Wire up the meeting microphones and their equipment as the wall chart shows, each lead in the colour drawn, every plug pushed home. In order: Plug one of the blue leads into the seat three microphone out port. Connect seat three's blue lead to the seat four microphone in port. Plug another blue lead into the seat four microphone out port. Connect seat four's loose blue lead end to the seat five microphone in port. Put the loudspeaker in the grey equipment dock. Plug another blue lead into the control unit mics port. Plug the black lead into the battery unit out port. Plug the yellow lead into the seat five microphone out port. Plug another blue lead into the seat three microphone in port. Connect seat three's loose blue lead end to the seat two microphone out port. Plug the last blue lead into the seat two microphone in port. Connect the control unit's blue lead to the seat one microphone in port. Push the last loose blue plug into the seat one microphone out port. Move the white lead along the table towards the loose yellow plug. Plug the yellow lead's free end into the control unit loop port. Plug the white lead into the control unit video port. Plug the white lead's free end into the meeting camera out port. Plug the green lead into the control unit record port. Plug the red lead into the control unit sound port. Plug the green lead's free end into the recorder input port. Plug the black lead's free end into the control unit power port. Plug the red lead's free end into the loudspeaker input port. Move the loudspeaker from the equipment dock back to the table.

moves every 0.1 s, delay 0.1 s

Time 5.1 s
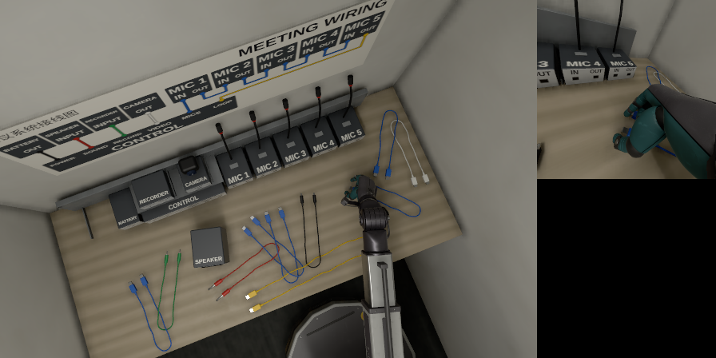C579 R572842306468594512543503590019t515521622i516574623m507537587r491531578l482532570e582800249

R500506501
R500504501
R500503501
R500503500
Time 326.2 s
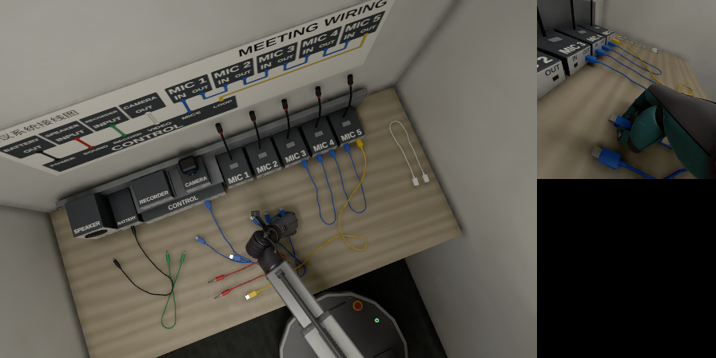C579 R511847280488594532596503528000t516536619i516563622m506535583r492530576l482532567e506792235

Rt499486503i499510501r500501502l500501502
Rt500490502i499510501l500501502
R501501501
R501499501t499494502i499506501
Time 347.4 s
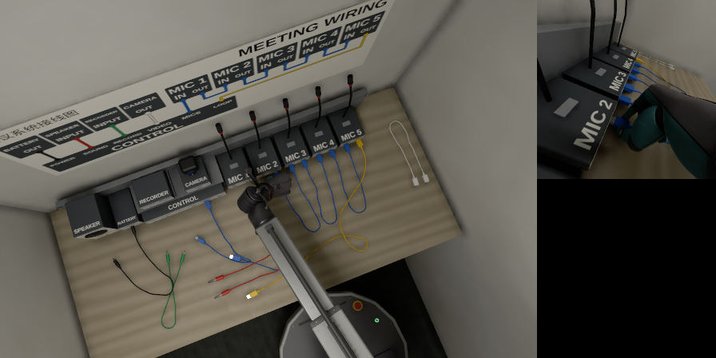C579 R506843314492595531596498529000t515536620i516562622m507532574r492528569l484529561e498790268

R498501506500503501500
R498500507500503500500
R498500508500503500500
R497501508500502500500
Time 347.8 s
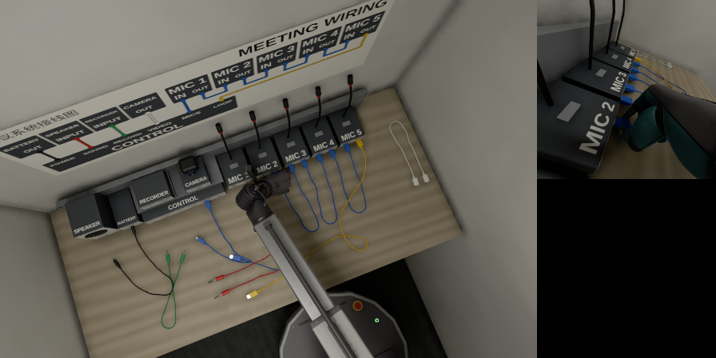C579 R505843316493595531597499525000t513537620i516562622m507532574r492528569l484529561e497790270

R497501508500501500500
R497501509
R498501509
hold
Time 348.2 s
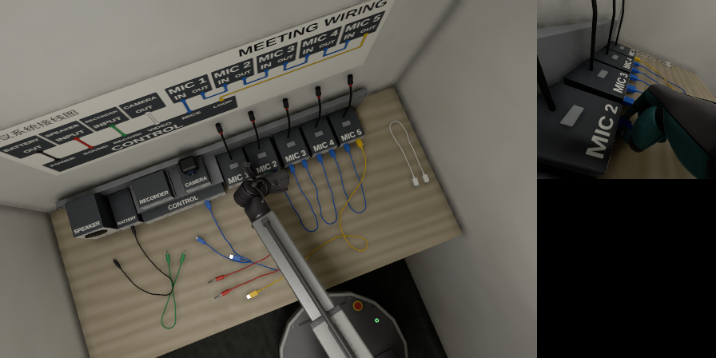C579 R504843318494595531597499523000t509538619i516562622m507532574r492528569l484529561e495790273

hold
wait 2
R499501504t506512495i502485496r500500499l500500501
R499501503t501500500i500501500r500499500l500500499
R500501502t500499500r500500499l501500500
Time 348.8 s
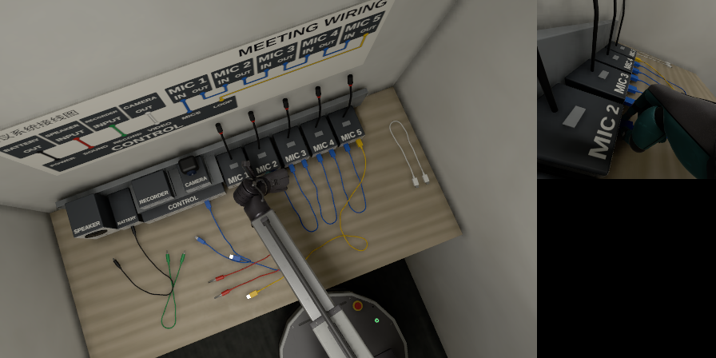C579 R504843318494595531597499523000t508537619i516563622m507532574r492528570l483529561e495790273

R500501501500500500500r500500499l501500500
Rt500499500i501500500l500500501
R501500500t501499500i500501500
R501494498t501496500i500504500
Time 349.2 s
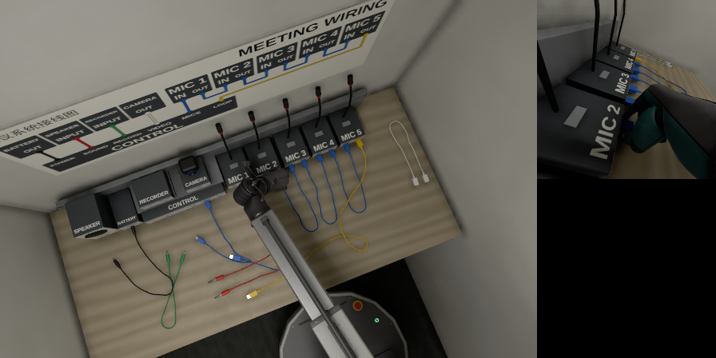C579 R504843318494595531597499522000t508535619i516565622m507532574r493528569l483529561e495790273

R501487496t501496500
R502482494t501495500m500501502r500501501l500501502
R502482494t503493501i499503500m500501503r499502505
R501488496t505494502m500503509l500502506
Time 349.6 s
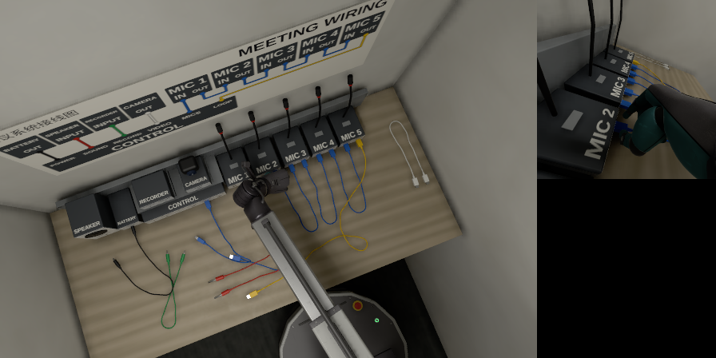C579 R505836316494595531597499523006t509530620i516569622m507532575r492529571l483530562e496784271

Rr499502505
R501500501t504498501i500500501l499502505
Rt502499501m499501503r500501502l499502504
R500500499m499501503r500501502l500501502
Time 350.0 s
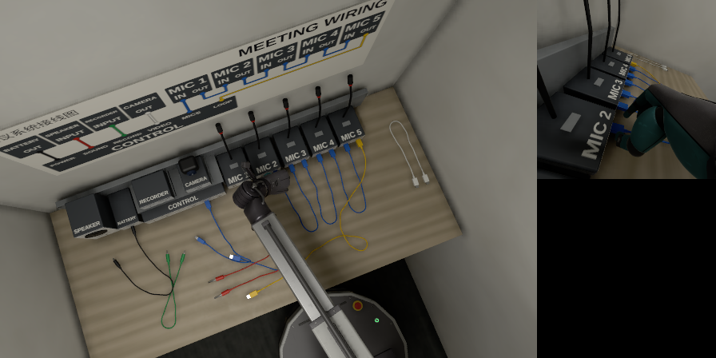C579 R505835316494595531597499523012t514526621i515571623m507535583r492531576l482531568e496783270

R497498488500499500500m500501503l500501502
R493495474500496500500m500501503
R490495462500490501500l500500502
R488497455500485501500
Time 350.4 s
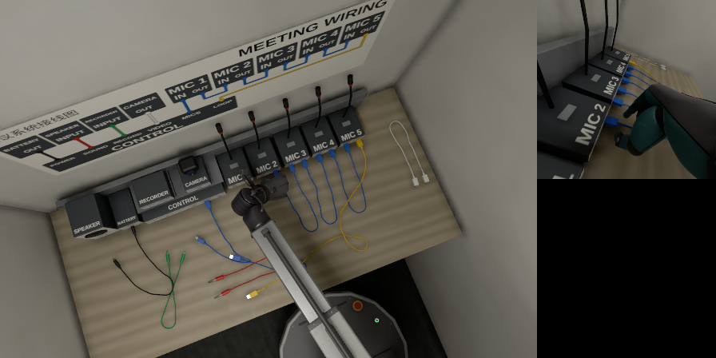C579 R503834308493595531596499526013t514525622i515570623m506536586r492531578l482532570e495782265

R488499453500482501500
R488501453500481502500
R488505454500481502500
R488509455500481502500
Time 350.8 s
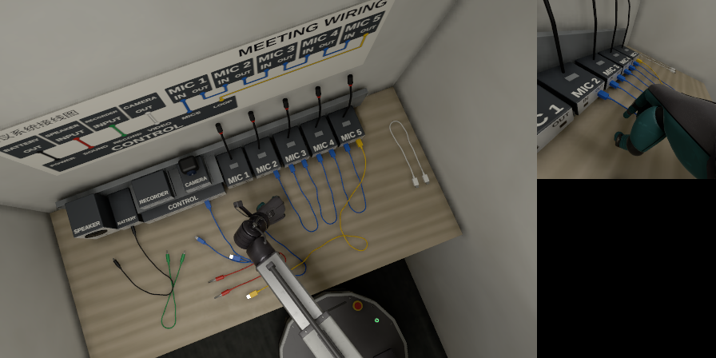C579 R497834286482594528585501553013t514525622i515570623m506536587r492532578l482532571e500781236

R490511461500483502500
R492511469499487501500
R494509478499490501500
R496506486499493501500
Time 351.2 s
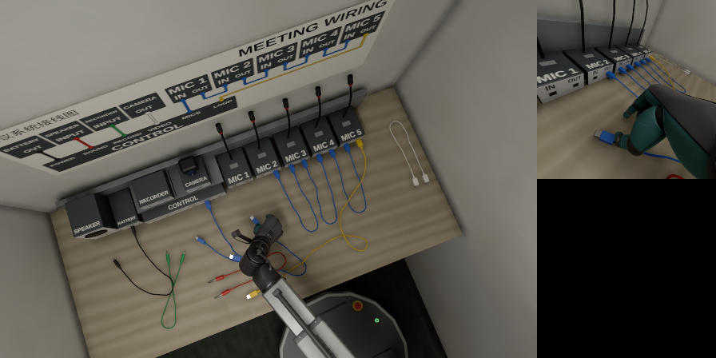C579 R493838273476594524573502568013t514525622i515570623m506536587r492532578l482532571e504784224

R498504493
hold
hold
R501500501
hold
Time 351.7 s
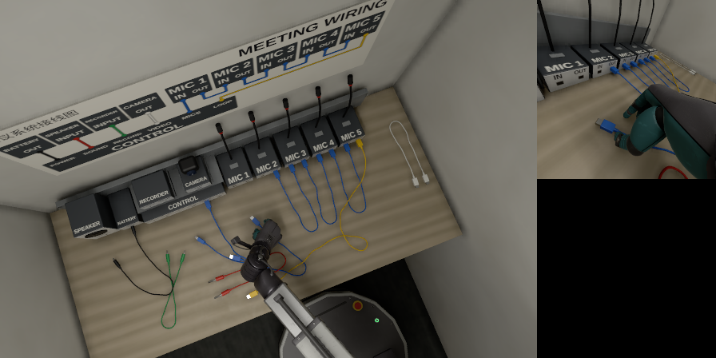C579 R492840270474594522570503571013t514525622i515570623m506536587r492532578l482532571e505785220

hold
R500500501
R498501503
R497503504
R497504504
R497503504
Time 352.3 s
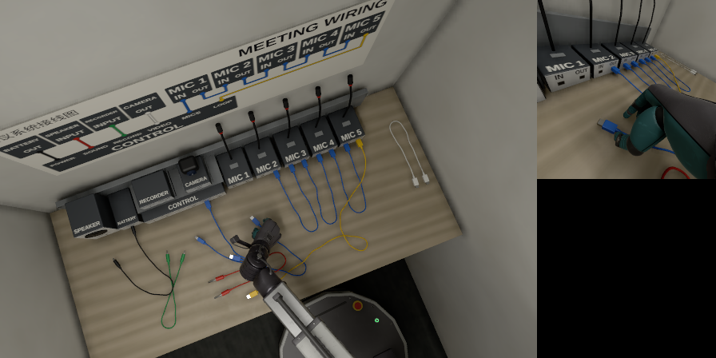C579 R491841271474594522570503571013t514525622i515570623m506536587r492532578l482532571e504786221

R497503504
R496503504
R496503504
R497503504
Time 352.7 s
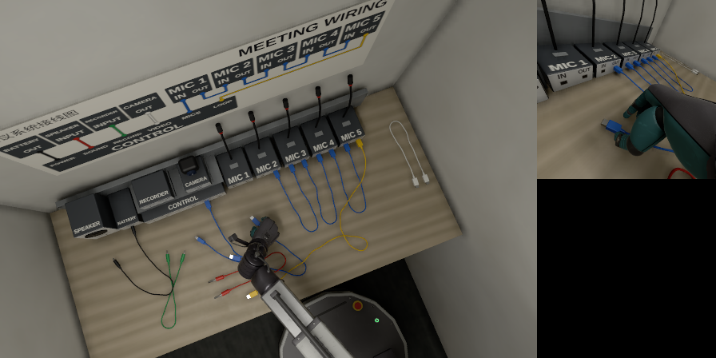C579 R489842272474594522570503571013t514525622i515570623m506536587r492532578l482532571e502787222

R498504504
R498504504
R498505503
R498505502
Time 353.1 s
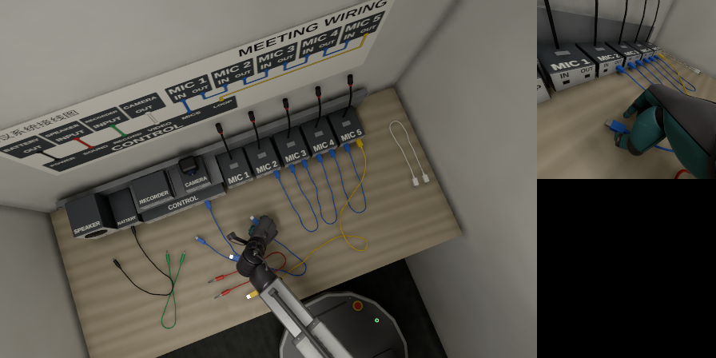C579 R488843273474594522570503571013t514525622i515570623m506536587r492532578l482532571e501788223

R499506502
R500506501
R501506501
R501505501
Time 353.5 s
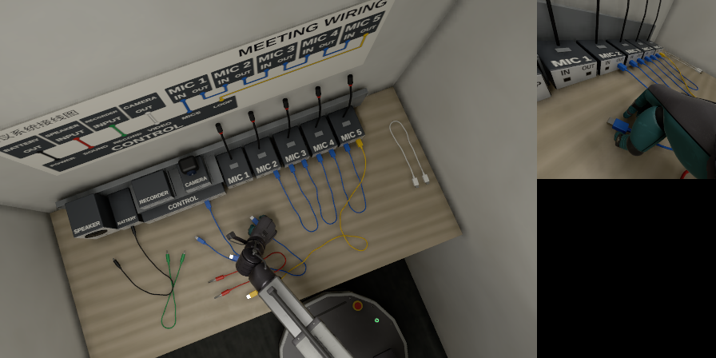C579 R488846273474594522570503571013t514525622i515570623m506536587r492532578l482532571e500790224

R501504501
R500503501
R500502501
Rt501500500
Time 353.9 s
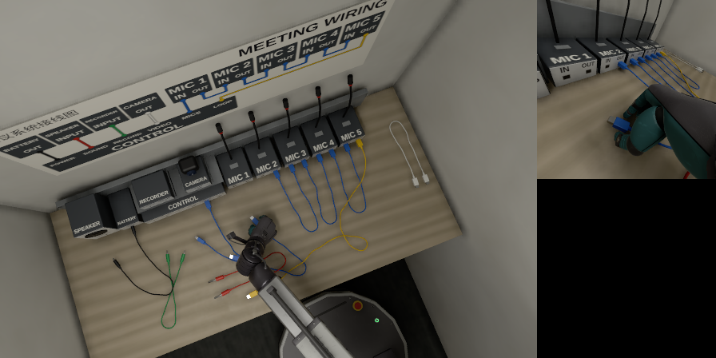C579 R488847273474594522570503571013t514525622i515570623m506536587r492532578l482532571e500791224

hold
R500502501501500500500
hold
Rt501499500
hold
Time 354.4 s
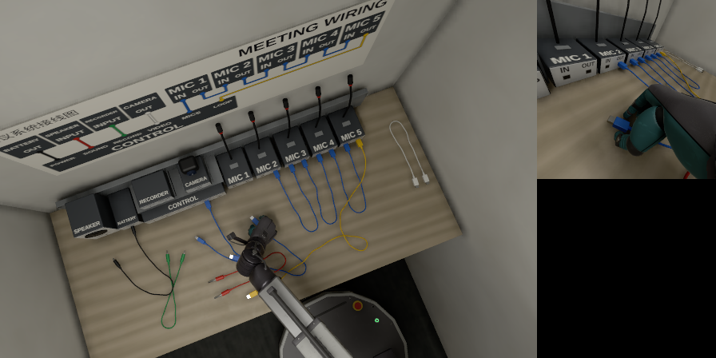C579 R488847273474594523570502571013t515525621i515570623m506536587r492532578l482532571e500792223

R500500501
R500498501
R500497501
hold
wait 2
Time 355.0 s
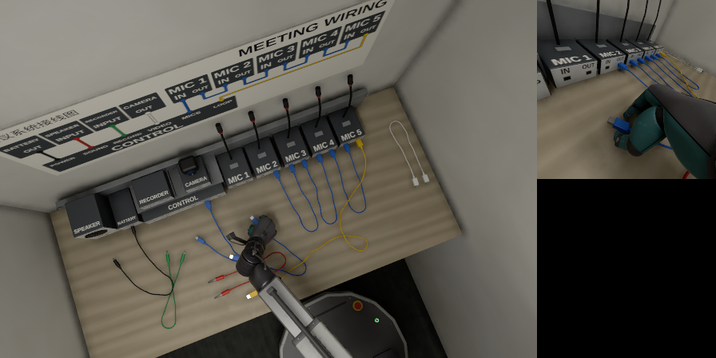C579 R488846273474594523570502571013t515525622i515570623m506536587r492532578l482532571e500791223

Rt499503500i500494499
Rt499504500i500492499
Ri500494499
Rt500504500i500499500
Rt500504500i500500501
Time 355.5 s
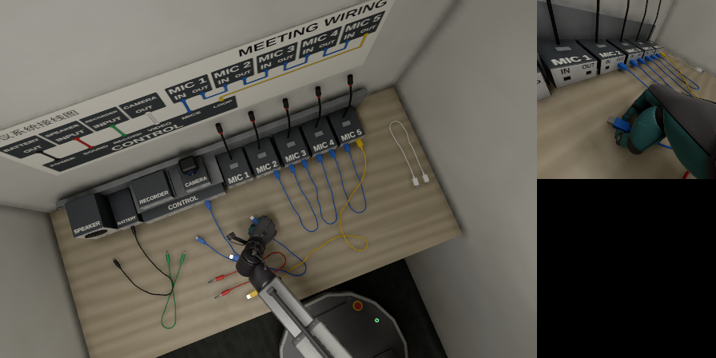C579 R488846273474594523570502571006t515529622i516563622m506536587r492532578l482532571e500791223

Rt500504500
Rt500504500i500498500
Rt500504500i500496499
Rt500504500i500495499
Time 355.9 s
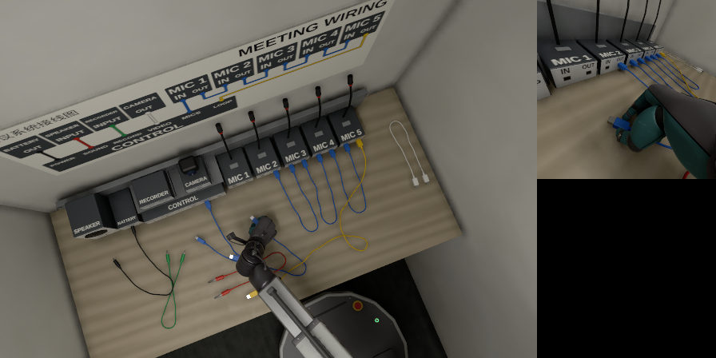C579 R488846273474594523570502571002t515533622i516563622m506536587r492532578l482532571e500791223

Rt501504498i501496499
Rt502516494i502485496m500499497r500499496l501500497
Rt504526487i505474490m500498496l502499496
Rt504529486i506470488m500498496r500499496
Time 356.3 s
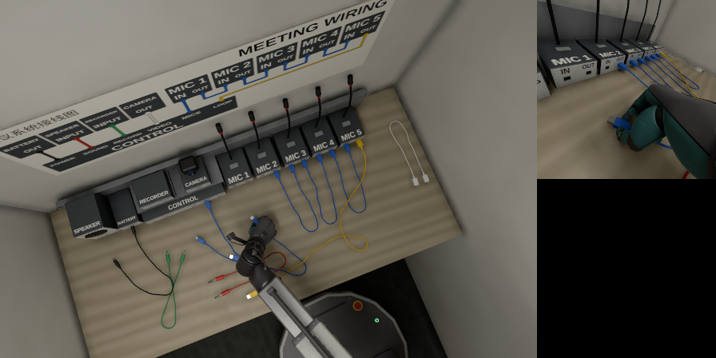C579 R488846273474594523570502571000t515534621i516561622m506536585r492531577l482532569e500791223

Rm500498496r500499496l502499496
Rm500498496r500499496l501499496
Rm501499496r500499496
Rm501499496r500499496l501499496
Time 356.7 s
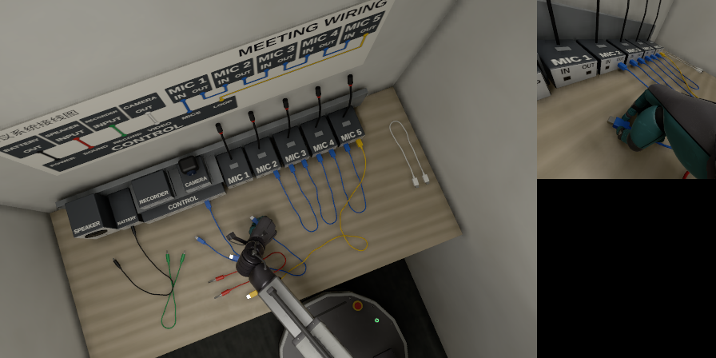C579 R488846273474594523570502571000t515535621i516561622m506533580r492530572l483530563e500791223

Rl501499501
Rm500499498
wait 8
R502491502499501500500
R504483506499503500500
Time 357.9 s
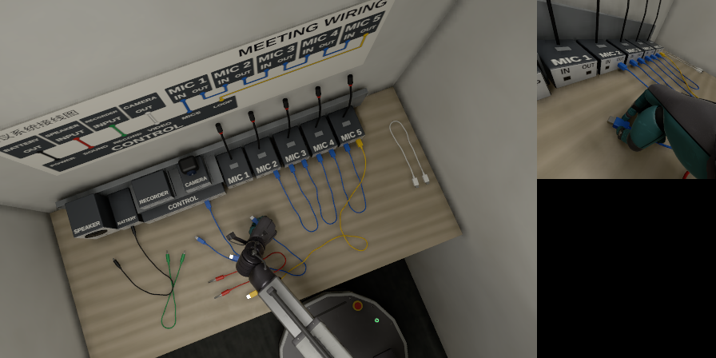C579 R488846273474594523570502571000t515535621i516561622m507532577r492529571l483529563e500791223

R509483516500508500500
R515489528500513500500
R519495536500516499500
R520498538500517499500
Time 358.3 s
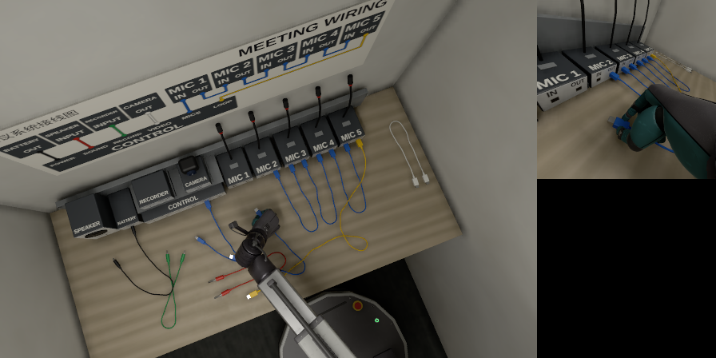C579 R493840283478594526581502559000t515535621i516561622m507532577r492529571l483529563e500786234

R518500538500517499500
R514502537500516499500
R507504533500514499500
R500504527500511500500
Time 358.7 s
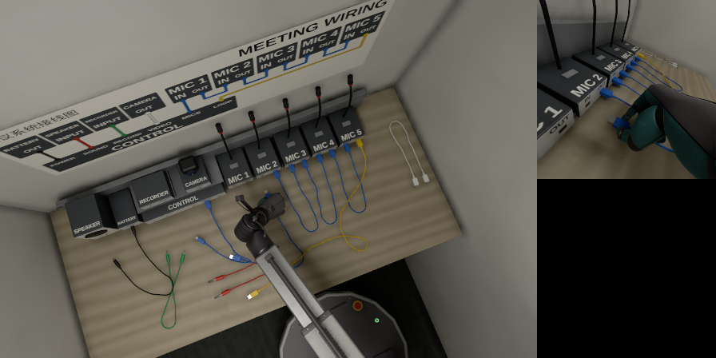C579 R499840297485594530591502541000t515535621i516561622m507532577r492529571l483529563e498786247

R496504520
R496503514
R498502507501500499500
hold
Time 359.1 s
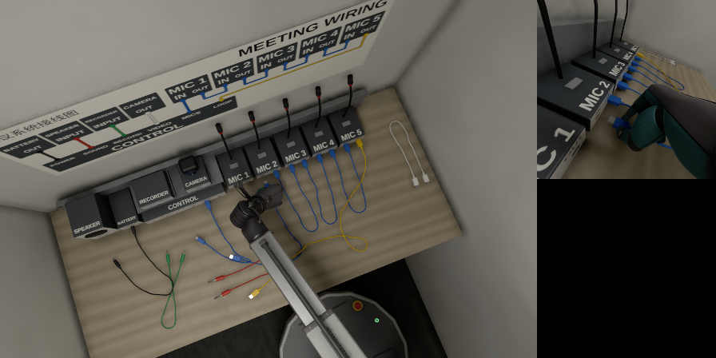C579 R497842305488594531594501534000t515535621i516561622m507532577r492529571l483529563e494788258

R500500501500500500500
hold
hold
hold
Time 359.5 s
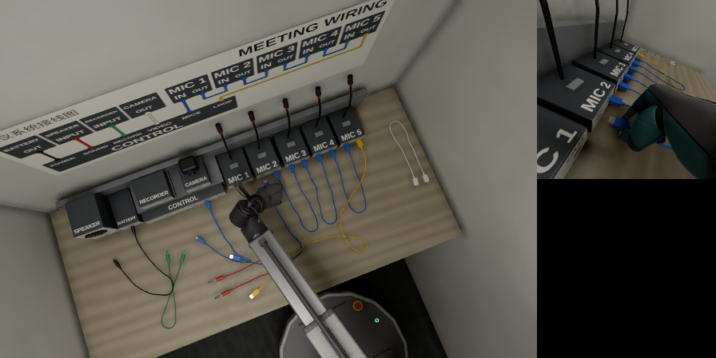C579 R497842305488594531594501534000t515535621i516561622m507532577r492529571l483529563e494789258

R500500501
R499500502500501500500
R498500503
R497501504500501500500
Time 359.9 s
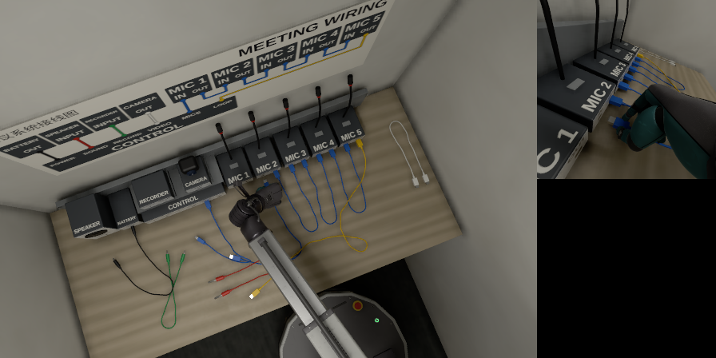C579 R497842305488594531594501533000t515535621i516561622m507532577r492529571l483529563e493789258

R497501504500501500500
R497501504499501500500
R498500505
R498500505
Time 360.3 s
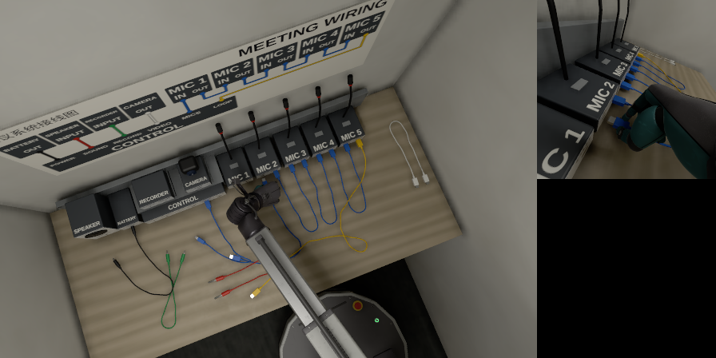C579 R495843307489595530595501532000t515535621i516561622m507532577r492529571l483529563e491789261

R499500505
R499500504
R500500504
R499500504
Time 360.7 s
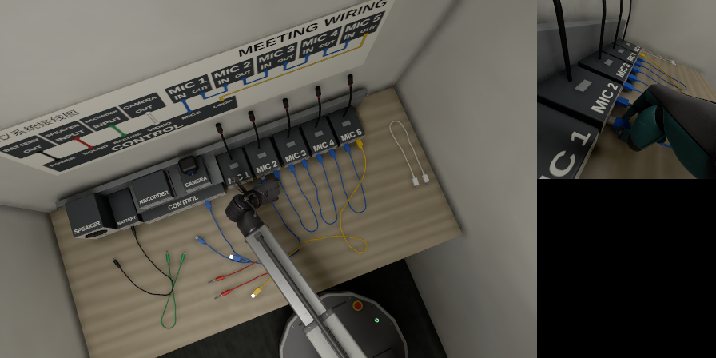C579 R495843308489595530595501532000t515535621i516561622m507532577r492529571l483529563e490789262

hold
R500499503
R500499503500501500500
R499500504
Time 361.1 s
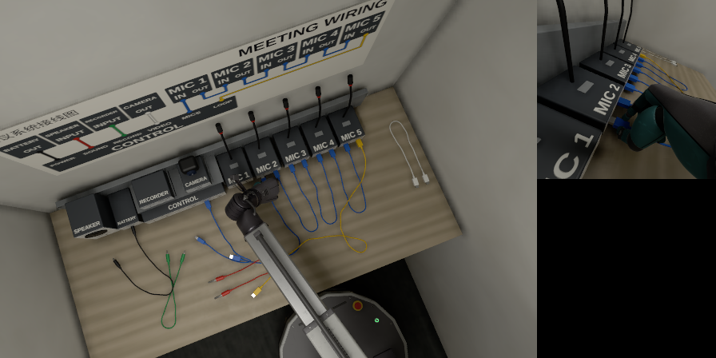C579 R494842309489595530595501532000t515535621i516561622m507532577r492529571l483529563e490789263

R498501504500502500500
R498501506500503500500
R498501507500503501500
R498501507500503501500
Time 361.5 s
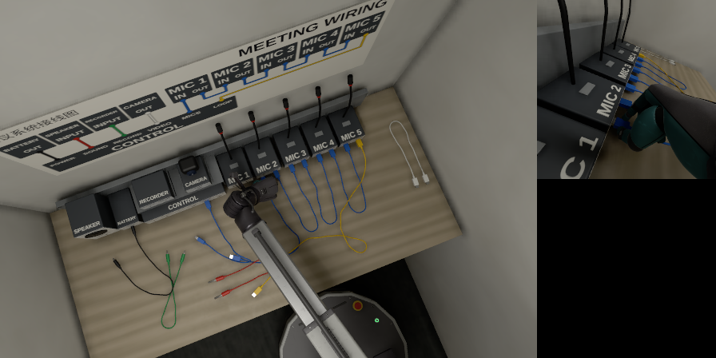C579 R494843311490595531596501528000t513536621i516561622m507532577r492529571l483529563e488789266

R498501507500503500500
R497501508
R497501509500501500500
R497501509
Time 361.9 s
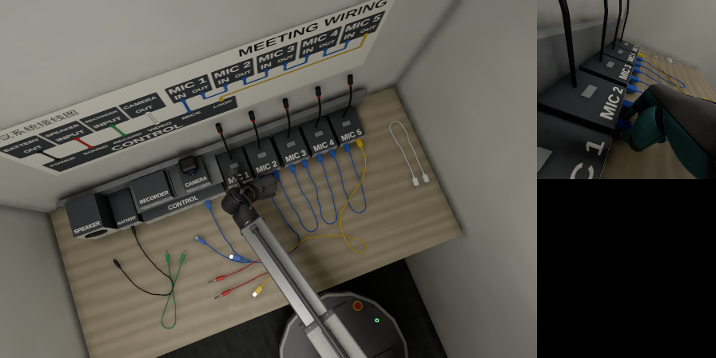C579 R493842313491595531597501525000t510536620i516561622m507532577r492529571l483529563e487789268

R497501509
hold
hold
hold
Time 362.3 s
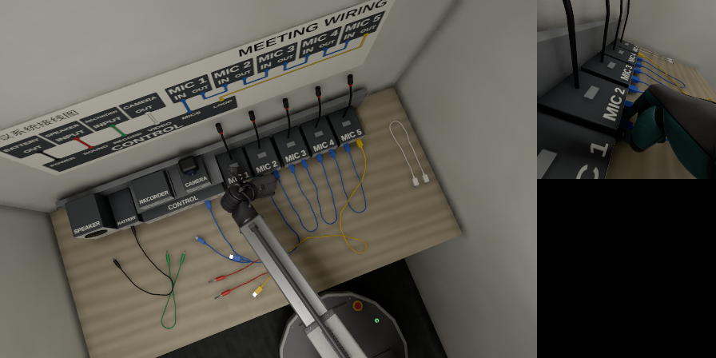C579 R493842313491595531597501524000t508537620i516562622m507532577r492529571l483529563e486789269

R499502504t506514495i503484496r500500499l500500501
R499502503t501500500i500499500r500500501l501500500
R499502502t500499500i500501500r499500500l501500500
Rr500500499l501500500
R500501501t501500500r500500499
R501500499t501499500i500501500
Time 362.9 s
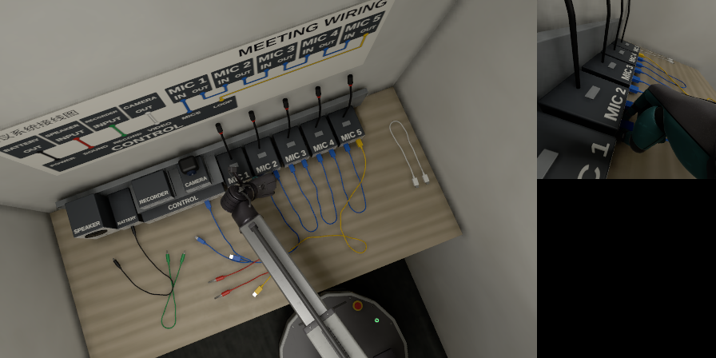C579 R493843314491595531597501525000t507535620i516564622m507532577r492529572l483529563e486789269

R502494497t501495500i500504500l500500501
R502487496t504489501i499508500m500501503r500501503l500500502
R502482495t505491501l499502506
R502482494t505494501i499503500m500501503r499502504l500502505
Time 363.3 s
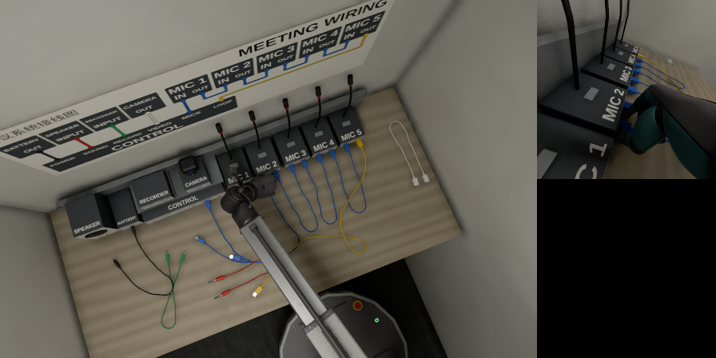C579 R493840313491595531597501525004t509531620i515567623m507532577r492529572l483529563e487787268

R502488496m500501503r499501503
Rt502500501m500501503r499501503
Ri500499500m499501503l500501502
Rm499501503
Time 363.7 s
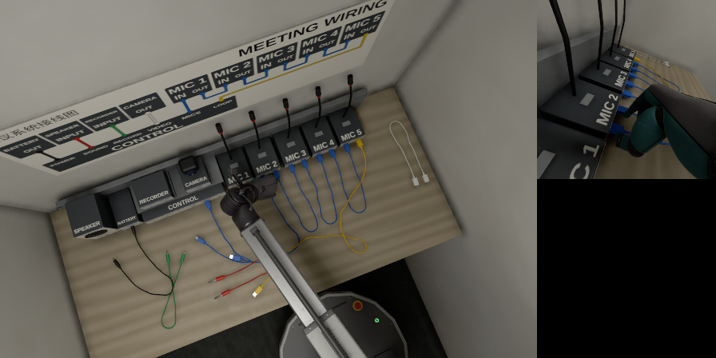C579 R493835311491595531597501525012t514525622i515571623m507534582r491531577l483530568e487783266

R499499499t501500500m499501503
R493496492m500501503l500501501
R485492483501499500500m500501502l500501501
R478491475502494501500m500502502
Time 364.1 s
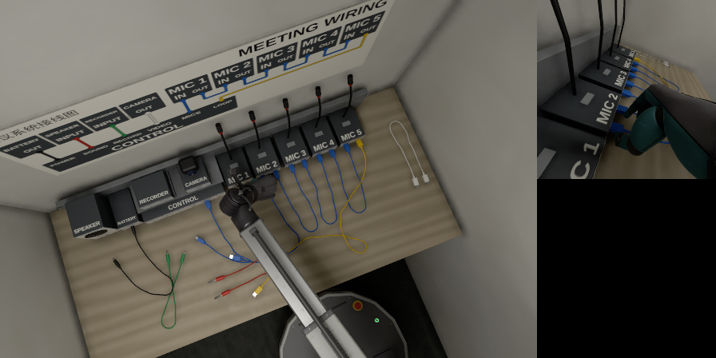C579 R491834309491594531597501525012t515525622i515570623m506534585r491531578l482531569e485781263

R473492469502488501500l500501501
R470495465502485501500l500501501
R467498462502485501500
R467499461503484502500
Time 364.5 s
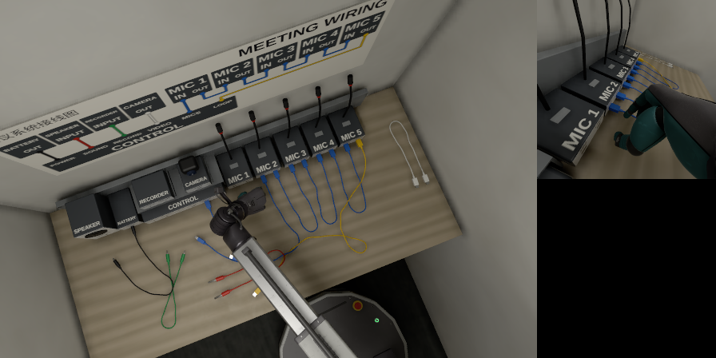C579 R480831295484593532591501541013t515525622i515570623m506536587r491532578l482532570e480780245

R467500461503484502500
R467500461502484503500
R466501462502484503500
R467503462502484503500
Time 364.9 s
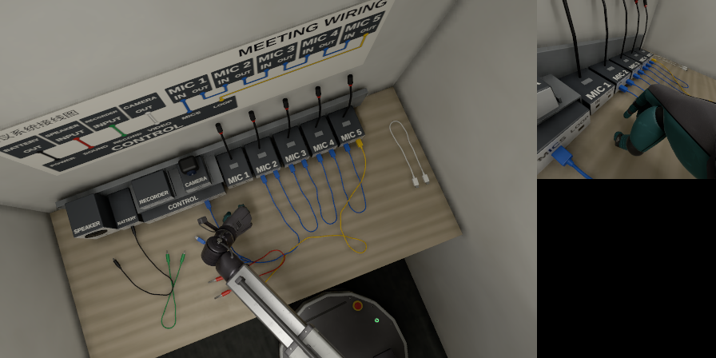C579 R467831280476592532581501558013t515525622i515570623m506536587r491532578l482532570e477780230

R468506464502484503500
R471510466501485502500
R475513471501487502500
R478514475501489503500
